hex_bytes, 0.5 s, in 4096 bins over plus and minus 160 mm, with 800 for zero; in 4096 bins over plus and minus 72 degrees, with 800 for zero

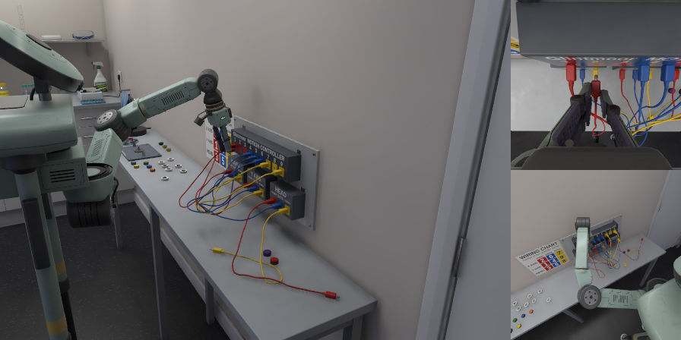R -101 423 1418, 22 97 13, 49 0 -87, 14. Base. Camera 678, 0 34 94, 100 -1 0

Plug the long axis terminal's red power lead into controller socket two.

8AB7ED828800800800FFF800800800
